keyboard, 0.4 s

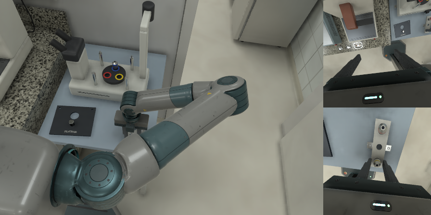R -49 996 504, 0 100 0, 99 0 -12, 43. L -640 521 562, 0 100 0, 99 0 -14, 128. Base. Camera 1032, 7 83 55, 100 -8 0

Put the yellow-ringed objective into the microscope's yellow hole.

R> a1 f1 x40
